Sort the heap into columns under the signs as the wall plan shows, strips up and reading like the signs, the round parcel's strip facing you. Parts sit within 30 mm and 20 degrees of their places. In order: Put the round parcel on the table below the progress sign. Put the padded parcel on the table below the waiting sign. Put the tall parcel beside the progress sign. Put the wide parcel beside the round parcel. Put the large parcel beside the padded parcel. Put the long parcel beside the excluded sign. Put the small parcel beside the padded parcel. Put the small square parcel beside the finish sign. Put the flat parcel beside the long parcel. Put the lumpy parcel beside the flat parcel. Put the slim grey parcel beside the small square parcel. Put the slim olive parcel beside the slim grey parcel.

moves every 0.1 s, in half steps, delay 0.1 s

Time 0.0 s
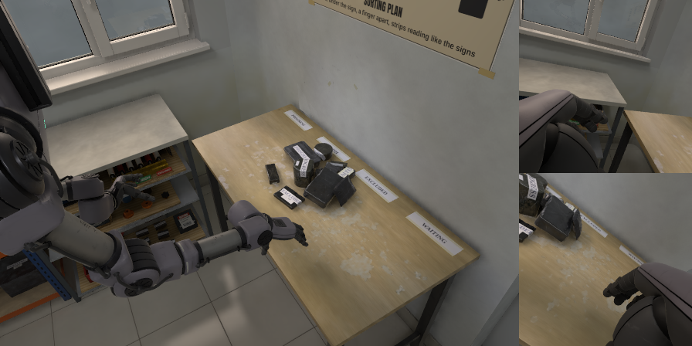C541 R493725428501600499588500547096t515488623i526605624m505606625r484606622l460602603e420649359 L383701473561563548557508418096t515512623i526395624m505394625r484394622l460398603e306629398

hold
R511496495501502497500 L508496504502502499500
R527490487502506492500 L520488513505508497500
R550480474503512483500 L542476523511514491500
R568472462505516475500 L557466532514518488500
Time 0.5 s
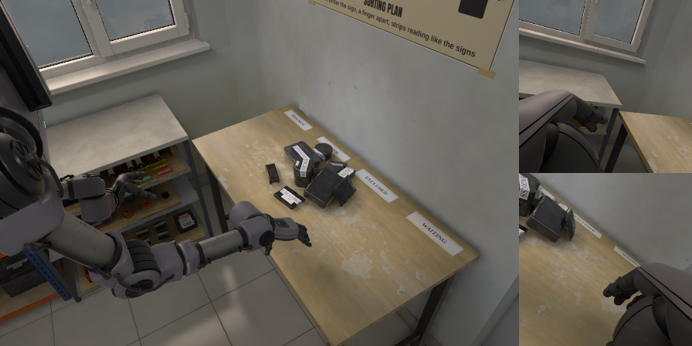C541 R499723425507600501590494543096t515488623i526605624m505606625r484606622l460602603e421649358 L387698476565559547553509415096t515512623i526395624m505394625r484394622l460398603e307630400

R583460452508516468500 L571456539517524486500
R590448450510516467500 L581446543522528486500
R591438449512516463500 L587438541525532483500
R591432449513514462500 L588434535525534483500
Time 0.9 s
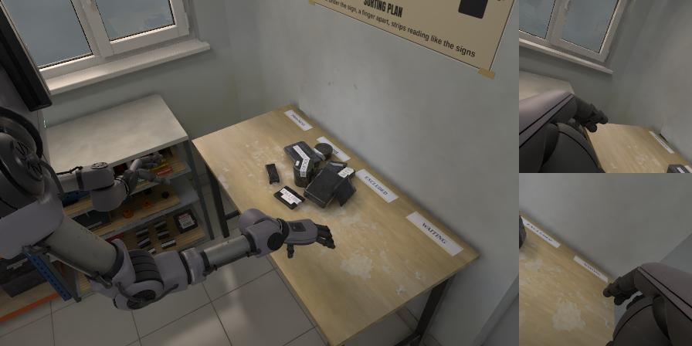C541 R518713415530595505590470531096t515488623i526605624m505606625r484606622l460602603e424650351 L404687484579545541537518409096t515512623i526395624m505394625r484394622l460398603e309636409

R585426451515512461500 L588430531526534485500
R578420455515508461500 L585428528527534487500
R572412457515504461500 L584424521528536488500
R566406461517500460500 L583420517529538490500
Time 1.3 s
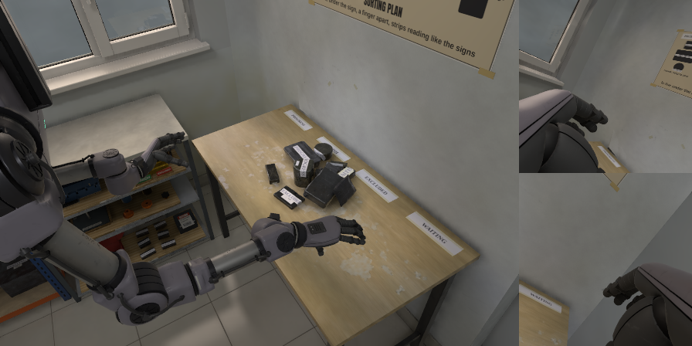C541 R536695406555582513580443521096t515488623i526605624m505606625r484606622l460602603e427651344 L423671489592531526515533407096t515512623i526395624m505394625r484394622l460398603e313641421

R553400479518490459500 L582422501529542493500
R535396503520476458500 L582430482528550496500
R507402532518464459500 L569460452520556501500
R475416560517454460500 L549496422507560507500
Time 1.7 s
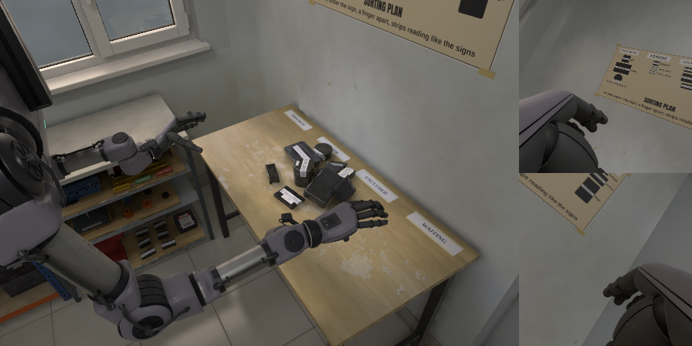C541 R544673407573560533556420521096t515488623i526605624m505606625r484606622l460602603e430650337 L440658484597526498484550415096t515512623i526395624m505394625r484394622l460398603e317644432

R459416561515446461500 L533510409504562514500
R459402536513442462500 L526504413512562514500
R466396503505444468500 L531484441522558512500
R467400479498444475500 L535462477535554510500
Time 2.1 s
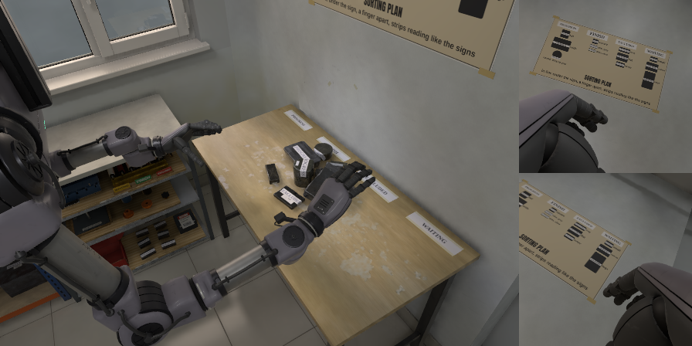C541 R536653416566537565523407530096t515488623i526605624m505606625r484606622l460602603e432650332 L446658466584537461447554435096t515512623i526395624m505394625r484394622l460398603e319645437

R465414465487444484500 L535450506547548512500
R464432459477448494500 L530450521550542515500
R459448453464456504500 L523454535554536517500
R460462447457464511500 L516454549558532522500
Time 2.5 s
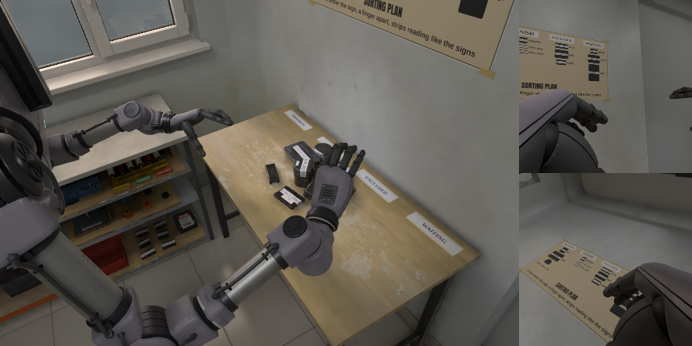C541 R527639408541547579503413550096t515488623i526605624m505606625r484606622l460602603e439646316 L452649470565561454425563478096t515512623i526395624m505394625r484394622l460398603e327645459

R468474440451476516500 L506454560557524525500
R474478428446488519500 L501450574558516526500
R479476418442502521500 L495444587558508529500
R485474412444516520500 L489442591555500529500
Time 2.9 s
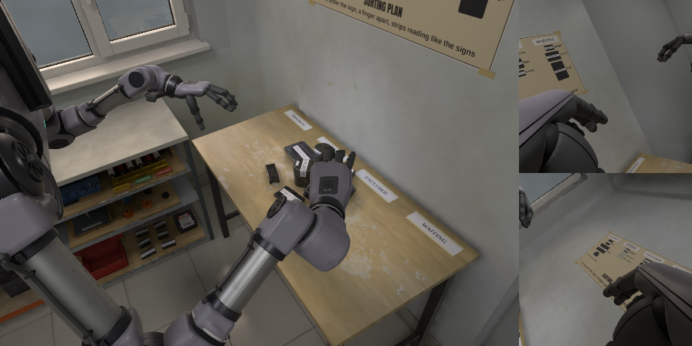C541 R521635392526578558507439579096t515488623i526605624m505606625r484606622l460602603e445638302 L451639486545587478413548512096t515512623i526395624m505394625r484394622l460398603e336637479

R492470412448526520500 L485444586548494526500
R496466418455534515500 L484448573539492520500
R499468433468532509500 L484458556529492515500
R499472451479528504500 L487468542521494510500
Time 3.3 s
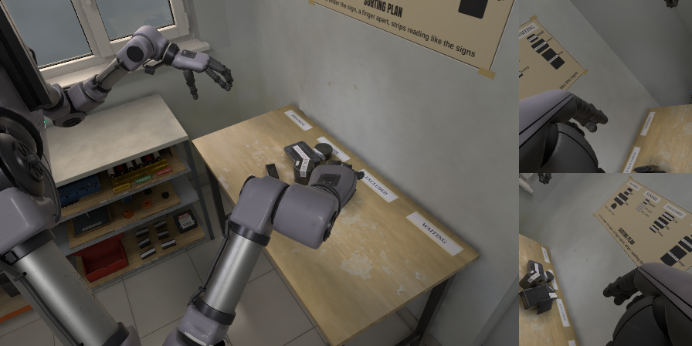C541 R520629374525594524530469590096t515488623i526605624m505606625r484606622l460602603e450629291 L447629503531595507406529519096t515512623i526395624m505394625r484394622l460398603e340629491

R499484469487518502500 L492482524512496507500
L498492508504498502500
hold
hold
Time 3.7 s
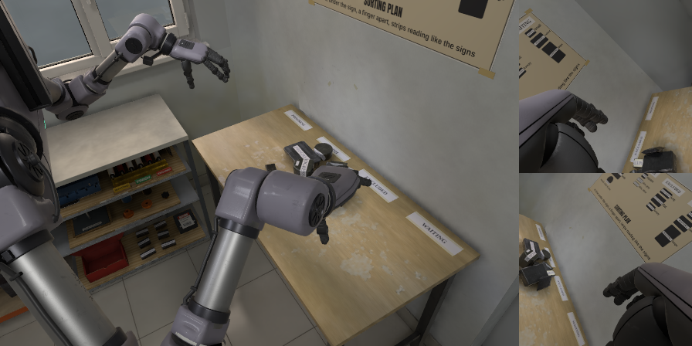C541 R520626370526595516537474589096t515488623i526605624m505606625r484606622l460602603e450628290 L446626506528595512405526519096t515512623i526395624m505394625r484394622l460398603e341627493

hold
B502502500
B508506500
R501498502 B517512500
B525518500
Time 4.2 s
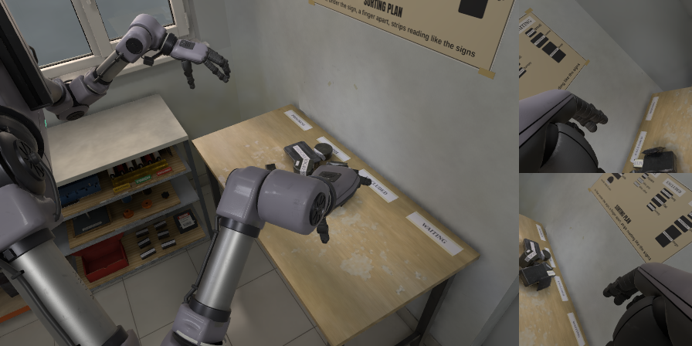C541 R521627372526595517537474589096t515488623i526605624m505606625r484606622l460602603e452628293 L447627508528595512405526519096t515512623i526395624m505394625r484394622l460398603e343628496

B533524500
B539529500
B546534500
B550537500
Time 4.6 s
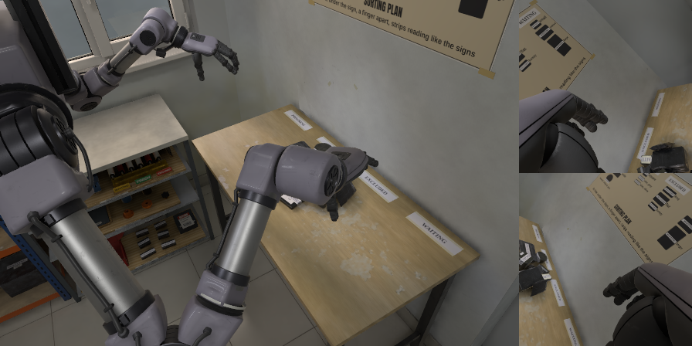C541 R528626388526595517537474589096t515488623i526605624m505606625r484606622l460602603e460628311 L455626525529595512405526519096t515512623i526395624m505394625r484394622l460398603e352628514

B554540500
B555541500
B557542500
B557541500
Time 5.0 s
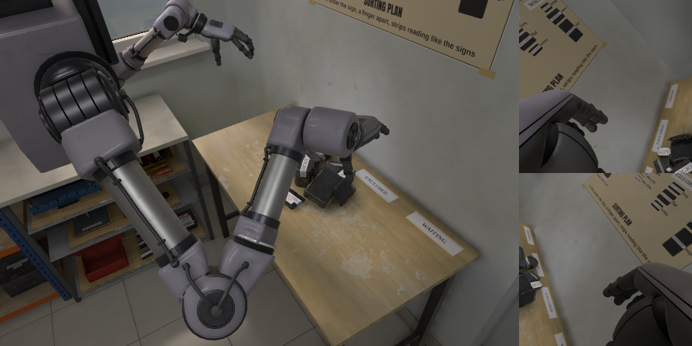C541 R540626414526595517537474589096t515488623i526605624m505606625r484606622l460602603e473628338 L467627550528595512405526519096t515512623i526395624m505394625r484394622l460398603e364628541

B554539500
B551538500
B546535500
B541530500
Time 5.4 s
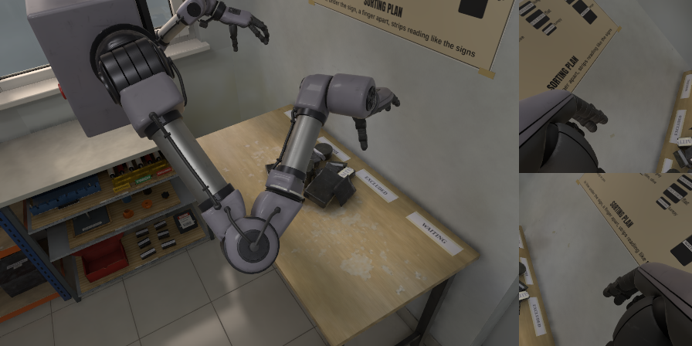C541 R553626440526595517537474589096t515488623i526605624m505606625r484606622l460602603e484628362 L480626576529595512405526519096t515512623i526395624m505394625r484394622l460398603e376628565

B536526500
B529521500
B521515500
B512509500
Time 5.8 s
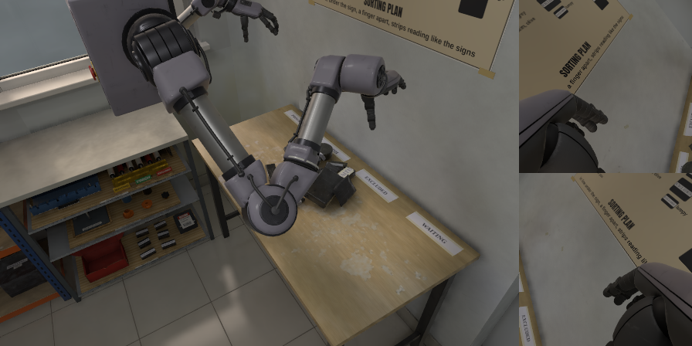C541 R560626455526595517537474589096t515488623i526605624m505606625r484606622l460602603e491628376 L487626592528595512405526519096t515512623i526395624m505394625r484394622l460398603e383628579

hold
hold
hold
L500500500
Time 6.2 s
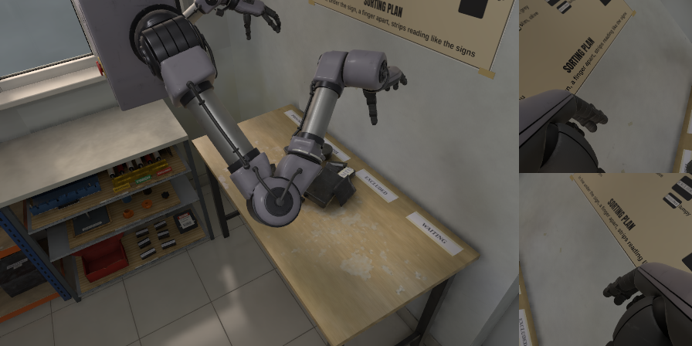C541 R561626457526595517537474589096t515488623i526605624m505606625r484606622l460602603e492628377 L488626594528595512405526519096t515512623i526395624m505394625r484394622l460398603e383628581

hold
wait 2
R500502500 L500502500
R500508500e500508500 L500508500e500508500
R500516500e500516500 L500516500e500516500
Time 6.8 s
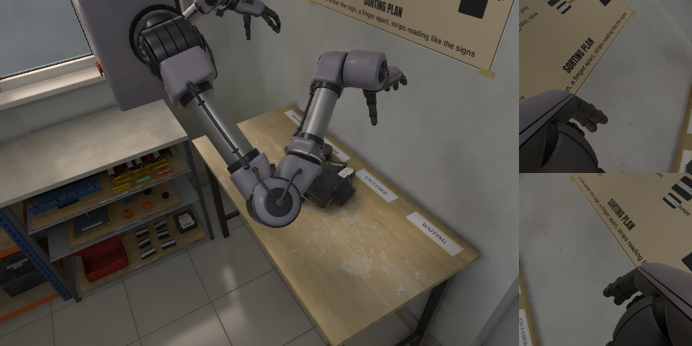C541 R561627457526595517537474589096t515488623i526605624m505606625r484606622l460602603e492628378 L488627594528595512405526519096t515512623i526395624m505394625r484394622l460398603e383628581

R500524500e502524499 L500524500e501524502
R500530500e502532499 L500530500e501532502
R500538500e500540500 L500538500e501538502
R500544500e498544501 L500544500e499542498
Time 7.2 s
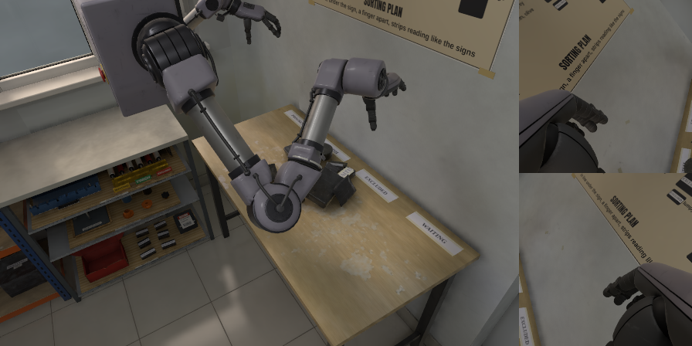C541 R561632457526595517537474589096t515488623i526605624m505606625r484606622l460602603e492635378 L488632594528595512405526519096t515512623i526395624m505394625r484394622l460398603e383635581

R500550500e496546501 L500550500e499546496
R500554500e494548502 L500554500e498548494
R500548500e497546502 L500548500e501546497
R500540500e500542500 L500540500e500540500
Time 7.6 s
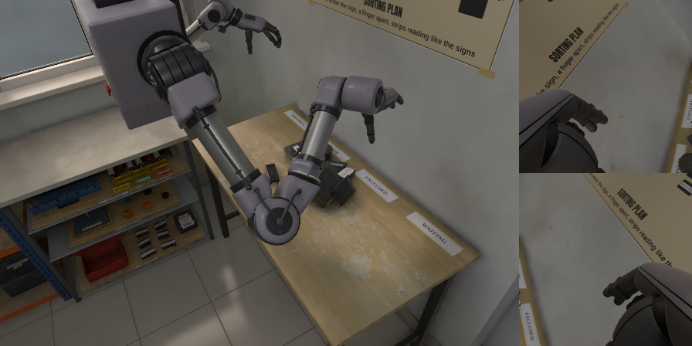C541 R561643457526595517537474589096t515488623i526605624m505606625r484606622l460602603e491645378 L488643594528595512405526519096t515512623i526395624m505394625r484394622l460398603e383644580

R500538500e502540499 L500538500e501540502
R500542500e500542500 L500542500e500542500
R500542500e500542500 L500542500e500542500
R500542500e500542500 L500542500e500542500
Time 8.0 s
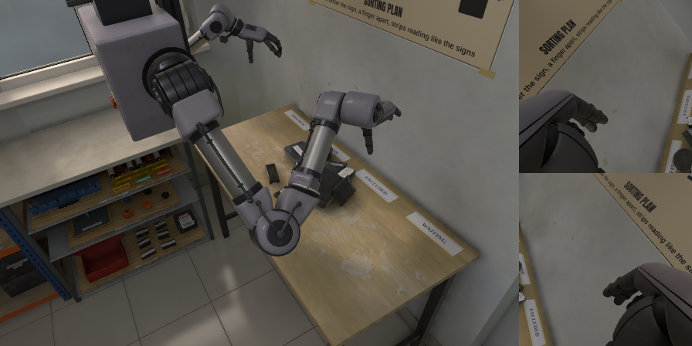C541 R561652457526595517537474589096t515488623i526605624m505606625r484606622l460602603e491653378 L488652594528595512405526519096t515512623i526395624m505394625r484394622l460398603e383653580

R500542500e500542500 L500542500e500542500
R500540500e500542500 L500540500e500542500
R500540500e500542500 L500540500e501542502
R500542500e500544500 L500542500e500544500
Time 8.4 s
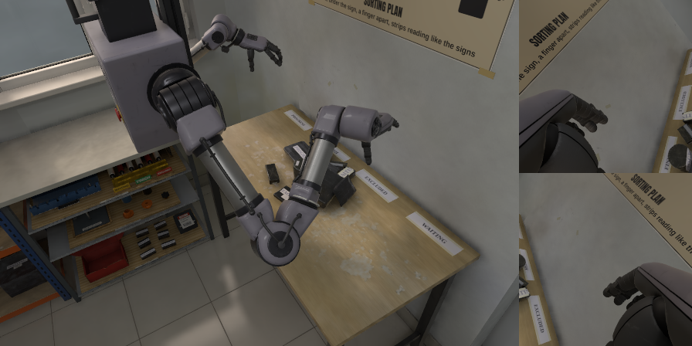C541 R561660457526595517537474589096t515488623i526605624m505606625r484606622l460602603e491662378 L488661594528595512405526519096t515512623i526395624m505394625r484394622l460398603e383662580

R500542500e500544500 L500542500e500544500
R500546500e498546501 L500546500e499546498
R500544500e500544500 L500544500e500544500
R500542500e500542500 L500542500e500542500
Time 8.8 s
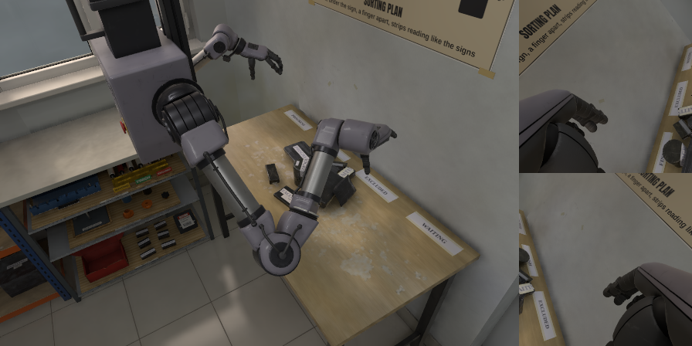C541 R561670457526595517537474589096t515488623i526605624m505606625r484606622l460602603e491672378 L488670594528595512405526519096t515512623i526395624m505394625r484394622l460398603e383671580

R500538500e502540499 L500538500e500540500
R500542500e498542501 L500542500e500542500
R500542500e500542500 L500542500e500542500
R500540500e500542500 L500540500e500542500
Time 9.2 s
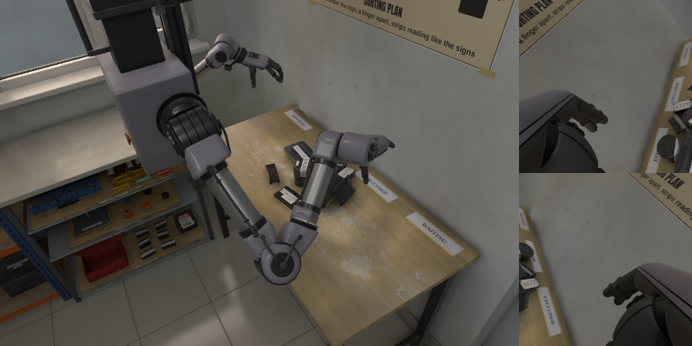C541 R561679457526595517537474589096t515488623i526605624m505606625r484606622l460602603e491680378 L488679594528595512405526519096t515512623i526395624m505394625r484394622l460398603e383680580

R500542500e500542500 L500542500e500542500
R500544500e498544501 L500544500e499544498
R498542501e500542500 L499542498e500542500
R500542500e502542499 L500540500e500542500
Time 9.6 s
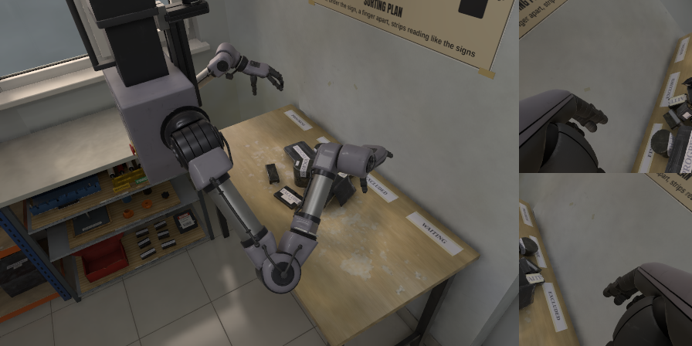C541 R561687457526595517537474589096t515488623i526605624m505606625r484606622l460602603e491689378 L488688594528595512405526519096t515512623i526395624m505394625r484394622l460398603e383689580

R500540500e502542499 L500540500e501542502
R500542500e500542500 L500544500e500544500
R500544500e500542500 L500544500e499544498
R500544500e500542500 L500544500e500542500
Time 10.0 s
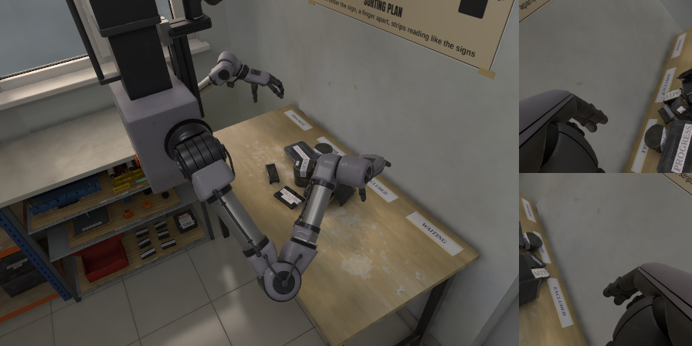C541 R561696457526595517537474589096t515488623i526605624m505606625r484606622l460602603e491698378 L488696594528595512405526519096t515512623i526395624m505394625r484394622l460398603e383698580

R500544500e500544500 L500542500e500544500
R500542500e500544500 L500542500e500544500
R500542500e500542500 L500542500e500542500
R500538500e502540499 L500540500e501540502
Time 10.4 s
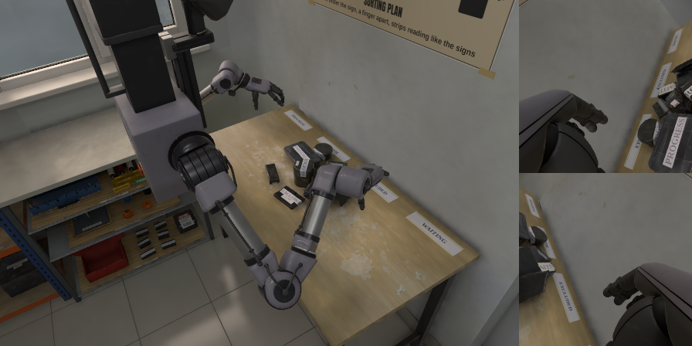C541 R561705457526595517537474589096t515488623i526605624m505606625r484606622l460602603e491707378 L488705594528595512405526519096t515512623i526395624m505394625r484394622l460398603e383707580

R500536500e505538497 L500536500e501540504
R500526500e508532497 L500526500e503532508
R500516500e504520499 L500516500e501520504
R500510500e500510500 L500510500e500510500
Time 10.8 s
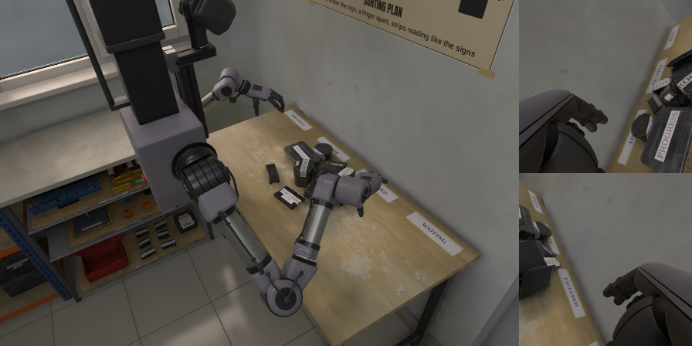C541 R561712457526595517537474589096t515488623i526605624m505606625r484606622l460602603e492714377 L488712594528595512405526519096t515512623i526395624m505394625r484394622l460398603e383714581

hold
hold
hold
L509506499501502502500
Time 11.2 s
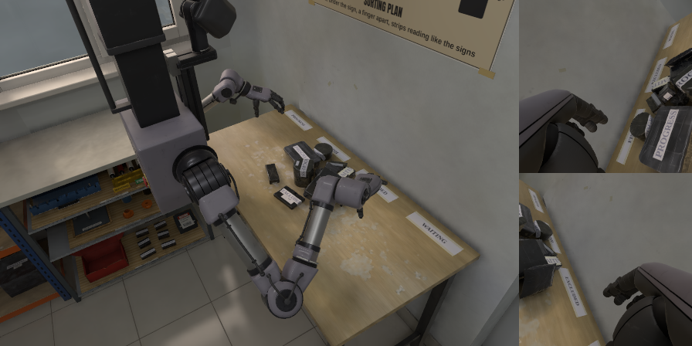C541 R561713457526595517537474589096t515488623i526605624m505606625r484606622l460602603e492714377 L488713594528595512405526519096t515512623i526395624m505394625r484394622l460398603e383714581

L522512497502506503500
L544520490503510505500
L562530485504516507500
L584540478507522510500
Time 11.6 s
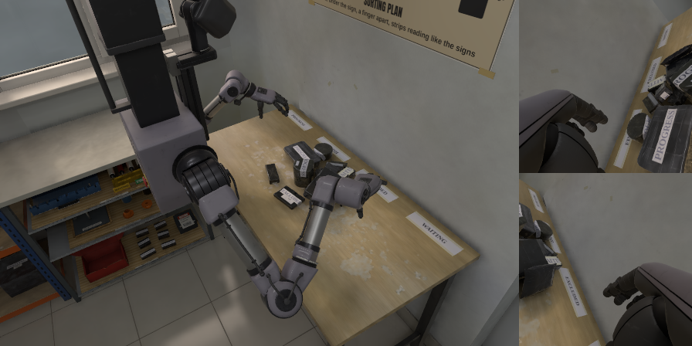C541 R561713457526595517537474589096t515488623i526605624m505606625r484606622l460602603e492714378 L496717592526596512406522526096t515512623i526395624m505394625r484394622l460398603e401723571

L597546477508526512500
L602546473508526512500
L603548475509528513500
L602548476509528513500
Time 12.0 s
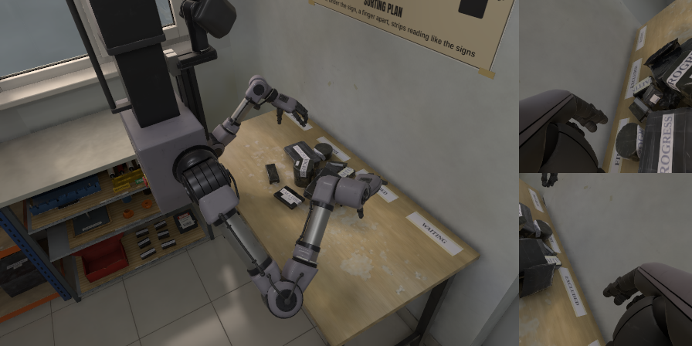C541 R561713457526595516537474589096t515488623i526605624m505606625r484606622l460602603e492714378 L517727587520597512411513545096t515512623i526395624m505394625r484394622l460398603e432725555

L603548475506528513500
L602548476505526511500
L598550478507526510500
L573556488506520508500
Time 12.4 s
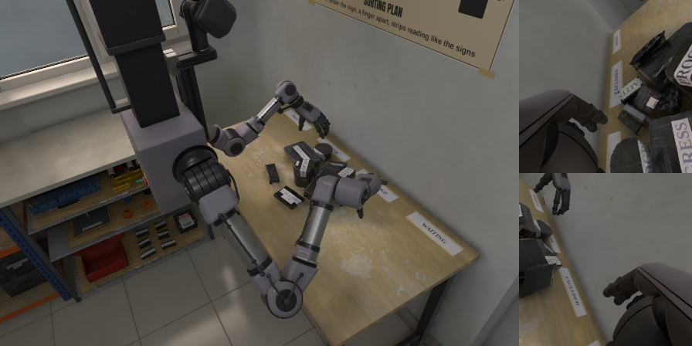C541 R561713457526595517537474589096t515488623i526605624m505606625r484606622l460602603e492714378 L538737582513598512422503562096t515512623i526395624m505394625r484394622l460398603e453713548

L547560495503512505500
L521554503
L507540507502500499500
L502522506
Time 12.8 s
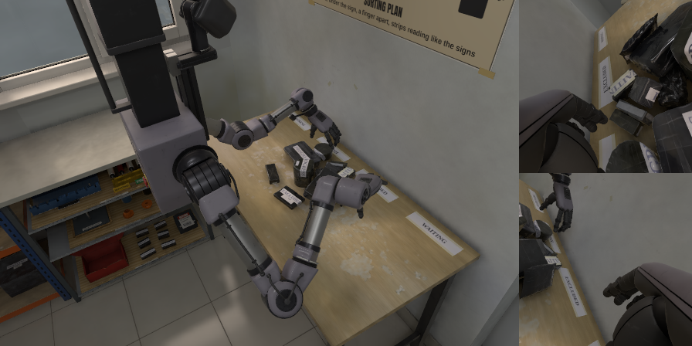C541 R561713457526595517537474589096t515488623i526605624m505606625r484606622l460602603e492714377 L544748581511599513426500567096t515512623i526395624m505394625r484394622l460398603e458708548

hold
hold
hold
L498508501
L499518503
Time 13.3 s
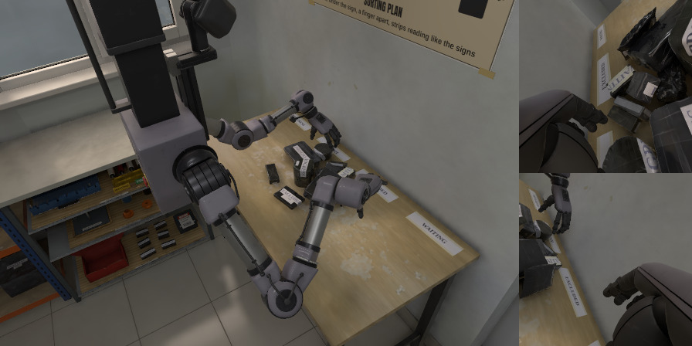C541 R561713457526595517537474589096t515488623i526605624m505606625r484606622l460602603e492714377 L545749582512598513425500567096t515512623i526395624m505394625r484394622l460398603e458708548

L502528503
L502532503
L502534503
L502536503
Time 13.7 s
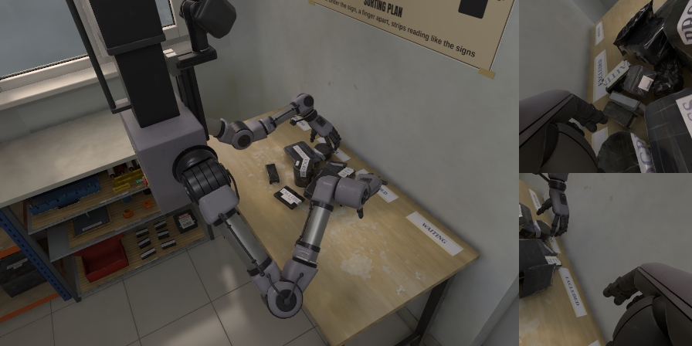C541 R561713457526595517537474589096t515488623i526605624m505606625r484606622l460602603e492714377 L545755582512598513425500567096t515512623i526395624m505394625r484394622l460398603e458708549

L502530503
L502522503500498500500
L501512502
hold
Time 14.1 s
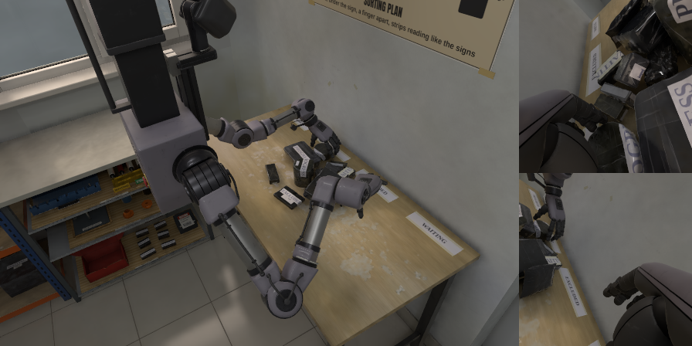C541 R561713457526595517537474589096t515488623i526605624m505606625r484606622l460602603e492714377 L545760583511599513425500566096t515512623i526395624m505394625r484394622l460398603e458707549

hold
Lt500499501i500501501m500502500r500502500l500501501
Lt500495501i500505501m500505500r500505500l501504502
Lt500492501i499508501m500508500r501508500l501506503
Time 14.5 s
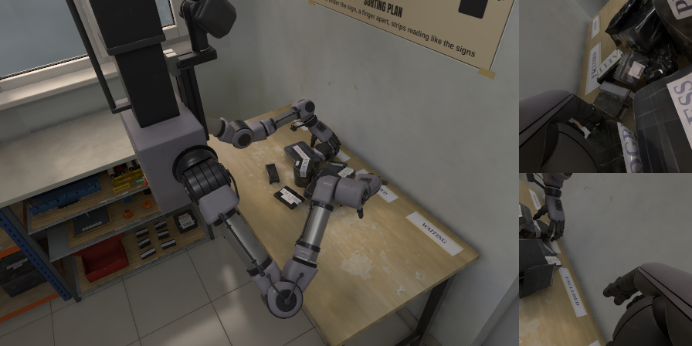C541 R561713457526595517537474589096t515488623i526605624m505606625r484606622l460602603e492714377 L545760583511598513425500566096t515510624i526398625m505396625r484396622l461400604e458707549

Lt500490501i500505500m500510500r501510500l501507503
L498500501t500497500i501495498m500511500r501510500l501506503
Lt500500501m500511500r501510500l501506502
Lt500494501i500496499m500499500r500499500l500501500
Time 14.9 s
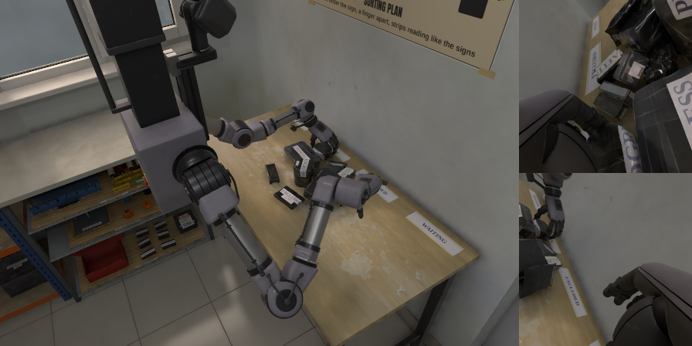C541 R561713457526595517537474589096t515488623i526605624m505606625r484606622l460602603e492714377 L545760583511598513425500566087t515507624i525401627m505408625r485409622l462408608e458707549

Lt500483502i500502500m500499500r500497500
Lt501474501i500506501m500501500
Lt500479501i500509502m500508500
Lt501482500i499509502m500513500r500501500l500500501
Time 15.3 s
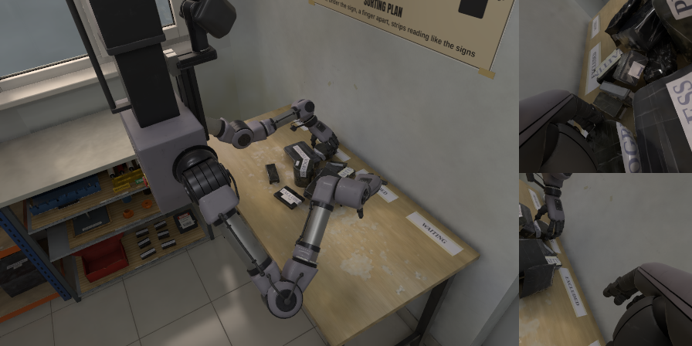C541 R561713457526595517537474589096t515488623i526605624m505606625r484606622l460602603e492714377 L545760583511598513425500566081t515498625i525401626m505403625r485406622l462407607e458707549

Li499511502
hold
Lt501481500i500508501m500511499
hold
hold
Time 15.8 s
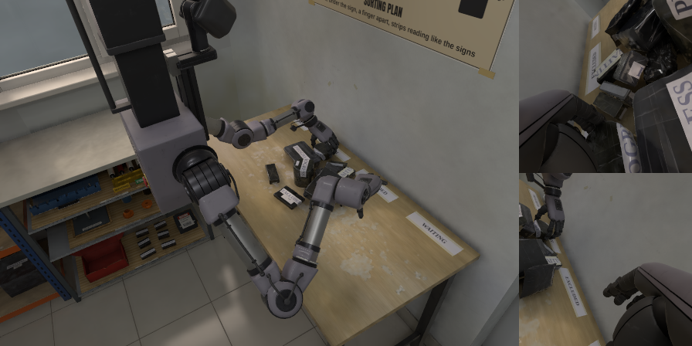C541 R561713457526595517537474589096t515488623i526605624m505606625r484606622l460602603e492714377 L545760583511598513425500566080t515499625i525404627m505405625r485407622l462407608e458707549

hold
L500482500
L500460500
L495434503
L481422510500502500500
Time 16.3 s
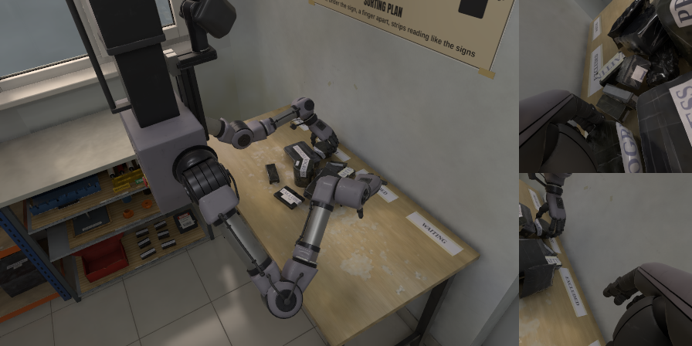C541 R561713457526595517537474589096t515488623i526605624m505606625r484606622l460602603e492714377 L545755583511598513425500566080t515499625i525404627m505405625r485407622l462407608e458708549

L444434527
L406460543498502501500
L384478550498504501500
L381482552
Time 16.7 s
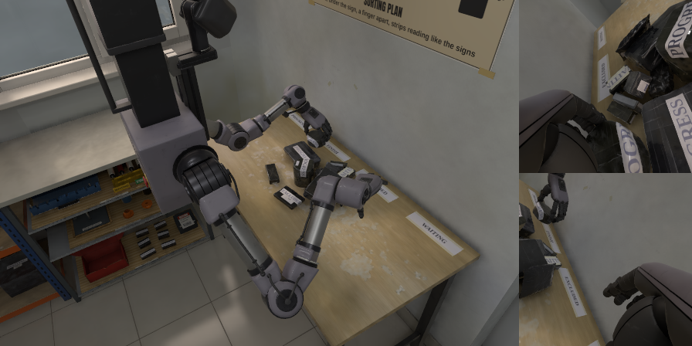C541 R561713457526595517537474589096t515488623i526605624m505606625r484606622l460602603e492714377 L531743589512598513426500567080t515499625i525404627m505405625r485407622l462407608e446716555

L386484552498504501500
L386488552498504501500
L381494552
L381500552498504501500
